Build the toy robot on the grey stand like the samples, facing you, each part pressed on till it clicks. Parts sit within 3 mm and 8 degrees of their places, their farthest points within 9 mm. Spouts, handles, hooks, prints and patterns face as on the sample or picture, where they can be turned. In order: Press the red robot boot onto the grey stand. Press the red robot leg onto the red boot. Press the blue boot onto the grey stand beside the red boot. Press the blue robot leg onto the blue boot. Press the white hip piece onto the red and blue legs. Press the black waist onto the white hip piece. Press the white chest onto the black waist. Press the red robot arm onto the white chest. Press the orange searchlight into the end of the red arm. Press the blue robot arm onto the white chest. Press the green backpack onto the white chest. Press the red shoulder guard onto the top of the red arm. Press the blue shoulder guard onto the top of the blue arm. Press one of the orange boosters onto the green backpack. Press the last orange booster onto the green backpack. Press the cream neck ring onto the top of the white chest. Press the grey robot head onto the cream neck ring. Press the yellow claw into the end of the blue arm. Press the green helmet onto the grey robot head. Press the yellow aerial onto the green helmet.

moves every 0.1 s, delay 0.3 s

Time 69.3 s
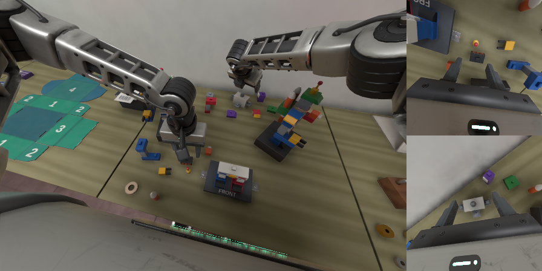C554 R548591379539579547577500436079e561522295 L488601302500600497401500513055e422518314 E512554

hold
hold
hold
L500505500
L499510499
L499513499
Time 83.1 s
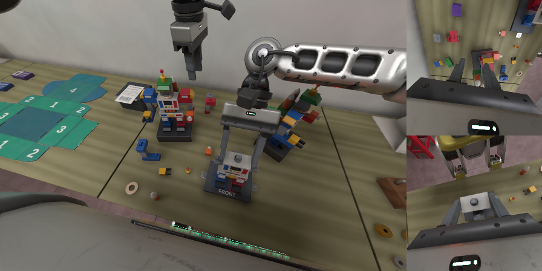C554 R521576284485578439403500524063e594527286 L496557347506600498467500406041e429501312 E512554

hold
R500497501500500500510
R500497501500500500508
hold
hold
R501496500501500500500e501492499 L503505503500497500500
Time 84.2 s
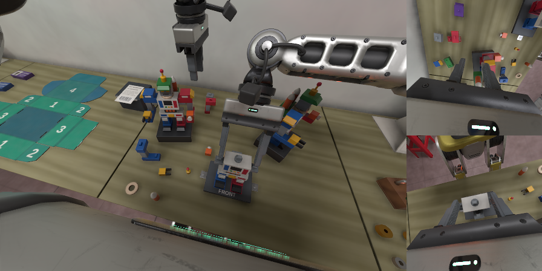C554 R522572284485580442403500524071e594523285 L497559348506600498472500404041e431502313 E512554

R526478524516500496500 L520538521500481502500
R527479524516500496500 L520538521500481502500
R527479525516500496500 L516534518501481502500
R527480525516499496500 L511526512501481501500
R526479525516499496500e510485485 L506515507500475501500
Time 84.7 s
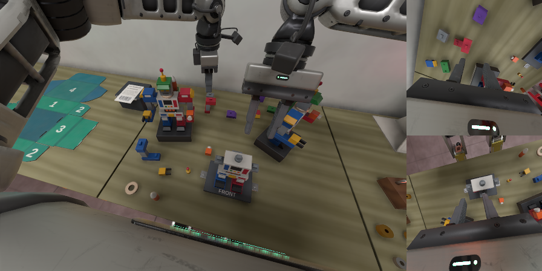C554 R532559295491593464403500524037e600512279 L507578359502600499507499400041e448512317 E512554

R527479525516500496500e509485485 L502506503500465500500
R527479526516500496500 L500501501500458500500
R527479526516500496500 L500499500501456500500
R524484523515500496500 L500500500501456500500
R519492519514499496500 L500500500500455499500
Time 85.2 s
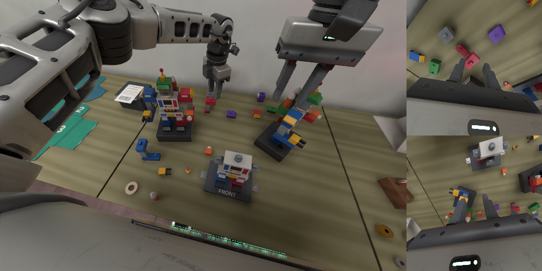C554 R547548308498600493403500523037e606504271 L512590364500600500551500414041e459520317 E512554

R512499512511499497500 L500500500500455499500
R505500505 L500500500500455500500e504494499
L500500500500455500500
L500499500500455500500
L500500500500456500500
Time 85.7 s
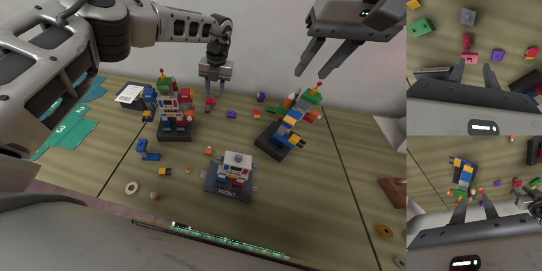C554 R558541319504598518402500522037e611503265 L512590365500600500596500472041e459519317 E512554

L500500500500456500500
L500500500500455500500
L500500500500455499500
L500500501501462501500
L499502501503473505500
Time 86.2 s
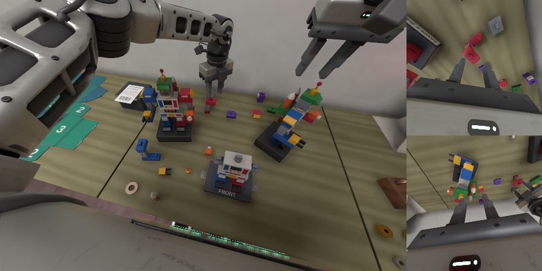C554 R558541319505598520402500522037e611503265 L512590365500600500585500552041e461516317 E512554

L499503501503480509500
L498503501503483510500e517509497
L498503500502485509500
L498503500502486508500
L499502500501489506500
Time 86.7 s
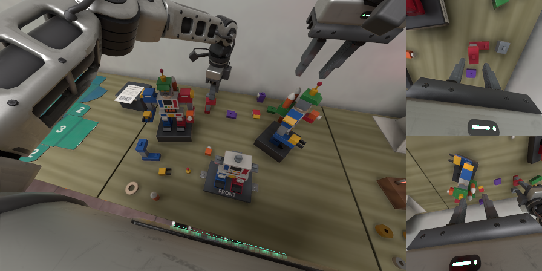C554 R558541319505598520402500522037e611503265 L512590365493600502531500595041e466516316 E512554

L499501500501495503500
L499500500
hold
hold
hold
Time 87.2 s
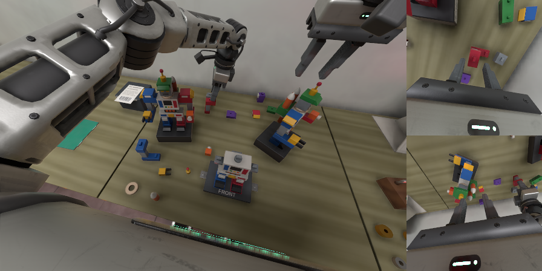C554 R558541319505598520402500522037e611503265 L511592365480598502510500600041e473520314 E512554

hold
L500501501
hold
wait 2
R500493500 L500505499
R500486500 L500511499499500501500
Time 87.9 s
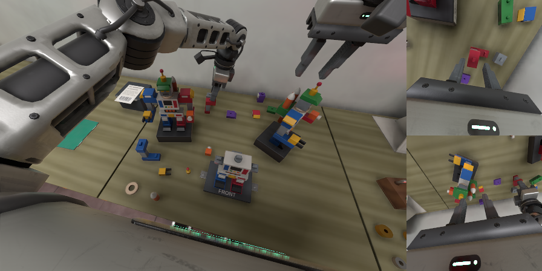C554 R558541319505598520402500522037e611503265 L511592365480598503510499599041e473520314 E512554

R500483500 L499515499
R500484500 L500515499500499500500
R500490500 L500512500
L500509500
L500506500
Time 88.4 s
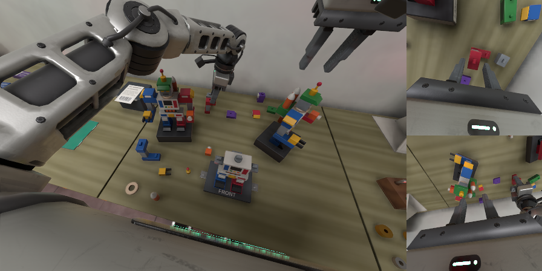C554 R558537319505598520402500522037e611501265 L511596365479598502510501599041e474523314 E512554

L500503500
hold
L500500500500500500460
hold
hold
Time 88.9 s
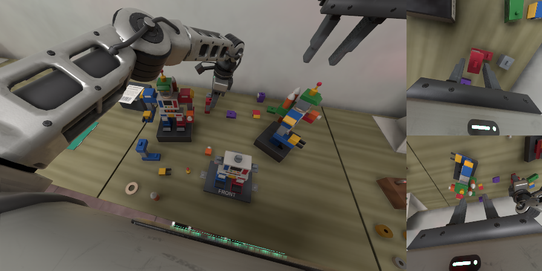C554 R558534319505598520402500522037e610500265 L511600365479598502509500600041e474526314 E512554

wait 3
L500499500500501500500
L500493499500503500500
L500486498500507500500
L500484493500512500500e484483504
L500485488500516500500e481479504
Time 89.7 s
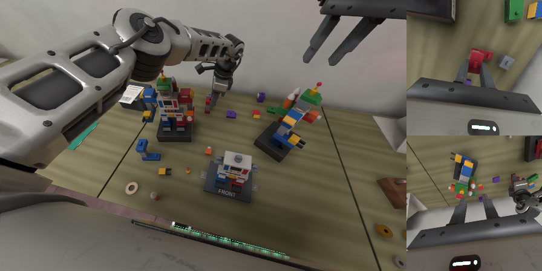C554 R558534319505598520402500522037e610500265 L511600365479598502510500600025e474526314 E512554

L500486485500518500500
L500488483499518500500
L499490482499518500500
L500491482500518500500
L500491482500518500500
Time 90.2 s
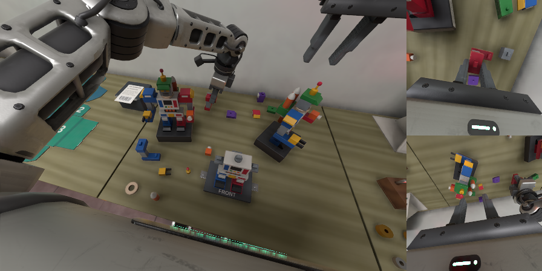C554 R559534319505598520402500522037e610500265 L511592360480598507533500594025e467516315 E512554

L500492482500518500500
L500492481500518500500
L500492481500519500500
L500492481499519500500
L501492481499518500500
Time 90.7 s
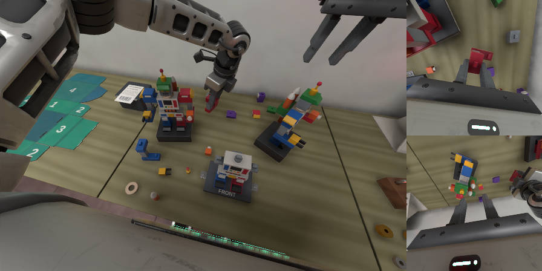C554 R558534319505598520402500522037e610500265 L511587350484598513563500578025e458507315 E512554

L501492482500518501500
L501492481500518501500
L502492481500518500500
L503492481500518500500
L503492481500518500500
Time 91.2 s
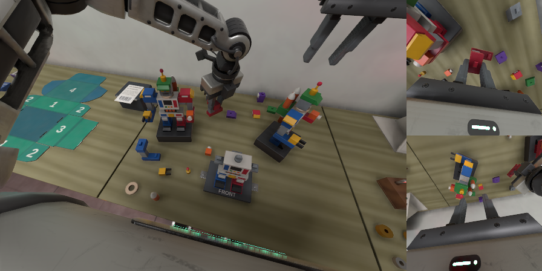C554 R558534319505598520402500522037e610500265 L511583341489598517584500554025e453501314 E512554

L504492481499518500500
L504492481499518500500
L505492482500518500500
L506492482500518500500
L507493481500518500500
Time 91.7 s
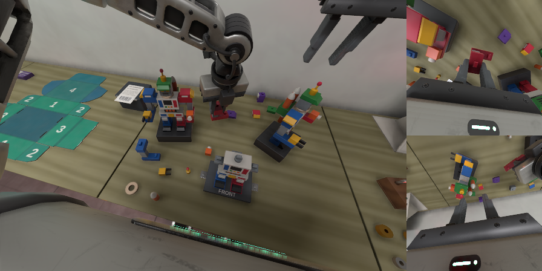C554 R558534319505598520402500522037e610500265 L512579330496598520598500519025e448497312 E512554

L508492481500518500500
L508492482500519500500
L509492482499519500500e501494497
L509492482499518500500
L510492482500518500500
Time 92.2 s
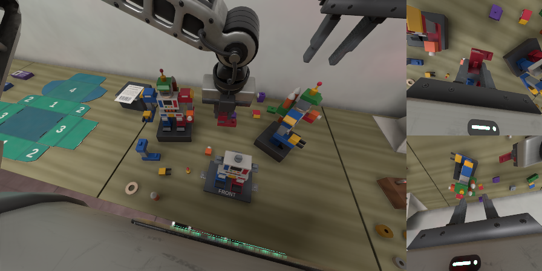C554 R558534319505598520402500522037e610500265 L516574320503598521599500485025e447494311 E512554

L511493483500518500500
L511492483500518500500
L511492483500518500500
L512493484500518500500
L513493484500518500500
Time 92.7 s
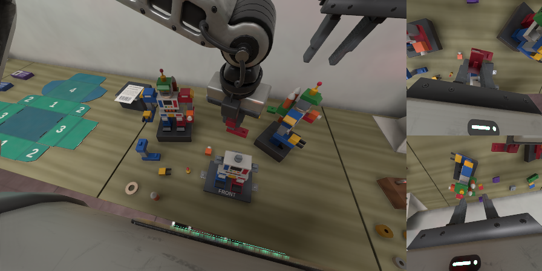C554 R558534319505598520402500522037e610500265 L521570310510598518588500452025e448492310 E512554

L513493484500518500500
L513493484500519500500
L514493484500519500500
L514493484500518500500
L513494484500518499500
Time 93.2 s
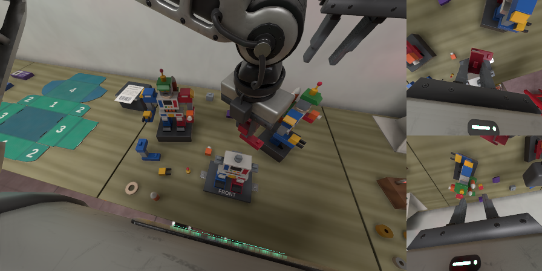C554 R558534319505598520402500522037e610500265 L528566301515598514567500425025e452492310 E512554

L513495483499518499500
L512496482499518500500
L512498482500518500500
L510503482500518500500
L506508483500518500500
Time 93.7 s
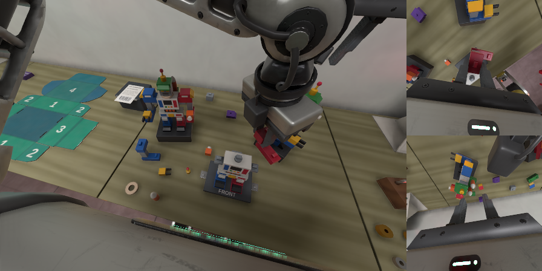C554 R558534319505598520402500522037e610500265 L535563292520598508537500407025e457494310 E512554

L501513487500518500500
L497517491500519500500
L493519495500518500500
L491518499500517500500e493511506
L491516501500513500500
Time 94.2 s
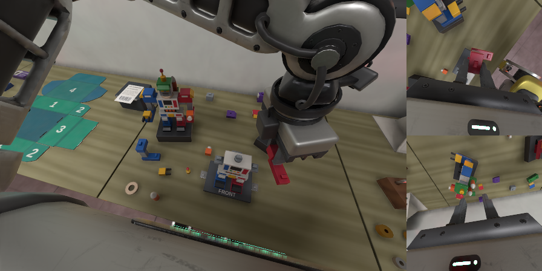C554 R558534319505598520402500522037e610500265 L539565283521598501503500400025e462498311 E512554

L492514501500508500500
L495509501
L498503500500501500500
hold
hold
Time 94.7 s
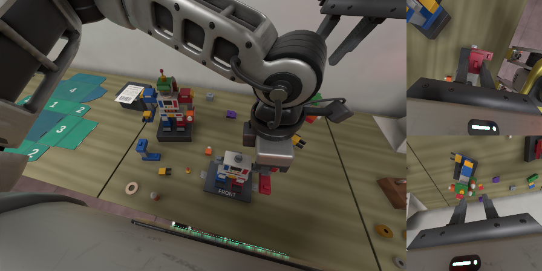C554 R558534319505598520402500522037e610500265 L535574282520598495476500403025e460504314 E512554

hold
hold
L498501501
L496502502
L497502502
L499502501
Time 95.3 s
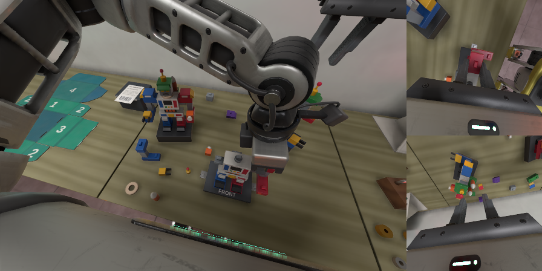C554 R558534319505598520402500522037e610500265 L534575282520598495476500403025e459505314 E512554

L500505500
L500509500
L500512500
L500513500
L499515500500500501500
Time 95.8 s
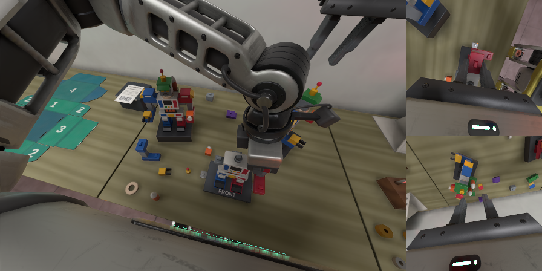C554 R558534319505598520402500522037e610500265 L533577283520598495476500403025e458505315 E512554

L499519500
L499514500
L498509501
L498503501
L498499500
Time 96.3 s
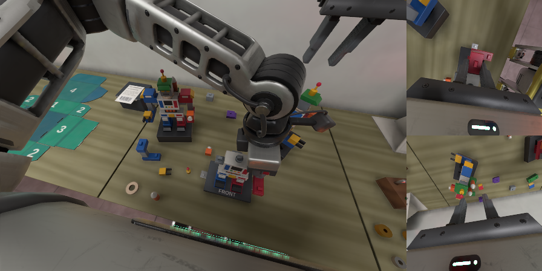C554 R558534320505598520402500522037e610500265 L534580283521598495476500403025e460507316 E512554

L499497500
L499496500
hold
hold
hold
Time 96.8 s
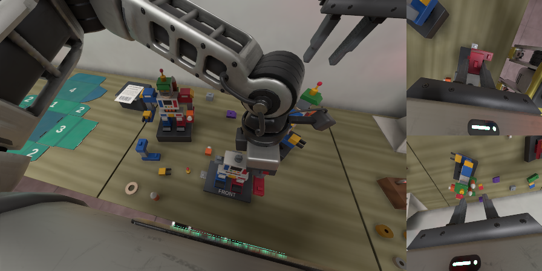C554 R559534319505598520402500522037e610500265 L533579283521598494476500403025e458507315 E512554

L500497500500500501510
L500497500500500501508
hold
hold
L500496501
L500488500501500500500
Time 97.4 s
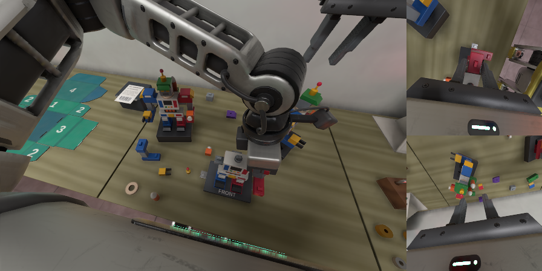C554 R558534319505598520402500522037e610500265 L533578283521598494475499403033e458507315 E512554

L496480502501496500500
L490475504500489501500
L481478507500484502508
L473486510500482502500e474483495
R496504500 L468494512500482502500
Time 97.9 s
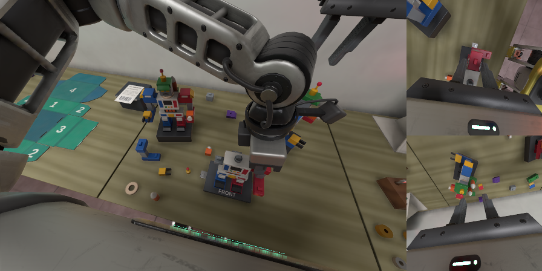C554 R558534319505598520402500522037e610500265 L533573283520598496478500403033e457504314 E512554

R490512502 L466499513500482503500
R482523504 L465503513500481503500
R473534505 L465505513499481502500
R468540505e484508520 L466507513499482502500
R467542505 L466508513499482503500
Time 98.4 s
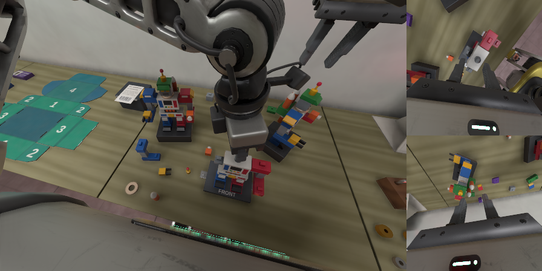C554 R557536320505598520402500522037e609501266 L518566289517599502510500400041e443497312 E512554

R467542504 L466508512500481503500
R467542502 L466508512499481502500e469502490
R467542499 L466508512499482502500
R467542497 L467508512499482502500
R468542494 L467508512499481502500
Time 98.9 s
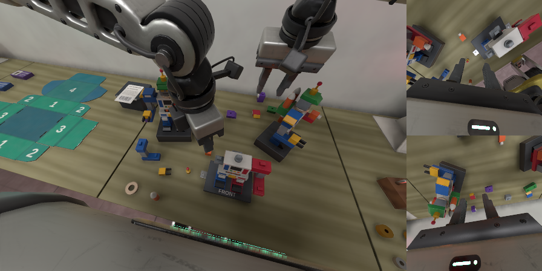C554 R540557322505598520402500522037e601506277 L500570295511599506544500410041e425498309 E512554

R469542491 L466508512499481502500
R469542488 L466508511498482502500
R469541486 L466509511498482502500
R471540486 L467510511498481502500e473511482
R473540487 L467511511498481501500e475510480
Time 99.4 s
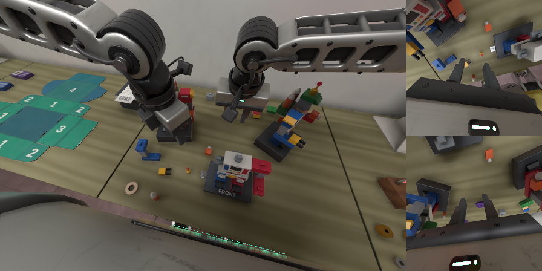C554 R523580320505598520402500522037e588516287 L481574302506600506572500431041e408502302 E512554

R478535489 L468512511499482501500e475514480
R486526493 L468513511499482501500e479516481
R493516497 L470516510498482501500e483516483
R498507499 L473520510498481501500e484520485
L478522507498482501500e488520489
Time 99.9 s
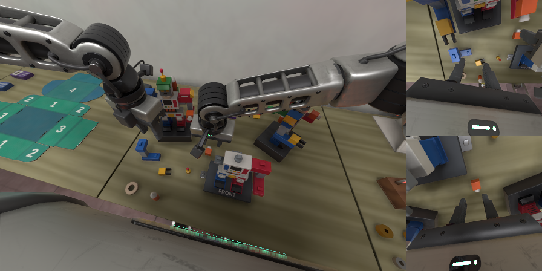C554 R508601313505598520402500522037e574528294 L464580308502600504592499460041e393509292 E512554

L486521504498484501500
L494514502499488501500
L498507501
L500501500500499500500
hold
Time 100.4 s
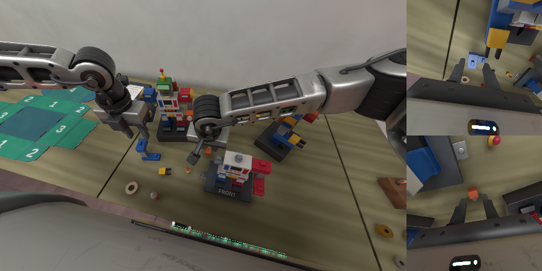C554 R506606312505598521402500522037e572530294 L451590312500600500600500492041e386518285 E512554

hold
L500500500
R500501500
R500505500500501500500
R500509500
R500511499
R500512499
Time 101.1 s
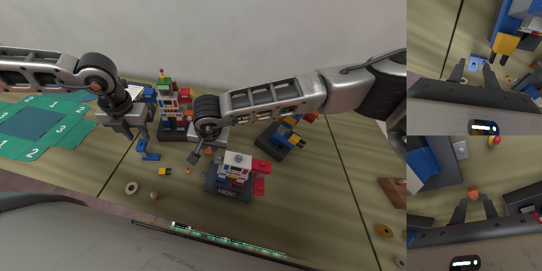C554 R506606312505598520402500522037e572530294 L450592312500600500600500497041e386519285 E512554

R500510500
R500507500
R500505500
hold
hold
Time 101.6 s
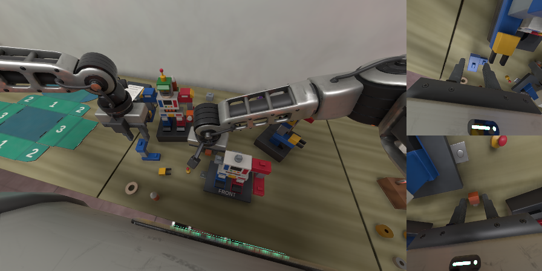C554 R506611312505598520403500523037e571533294 L450592312500600500600500497041e386519285 E512554

R500500500500500500463
hold
hold
hold
R500499500
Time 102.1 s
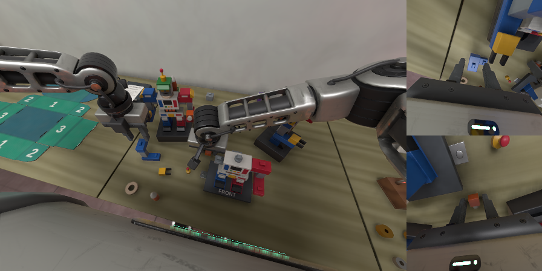C554 R506612312505598520403500523034e571534294 L450592312500600500600500497041e386519285 E512554

R500493500500503500500
R500485500500507500500
R501481500500512500500
R501480500500517500500
R501479499500519500500
R501479499500519500500
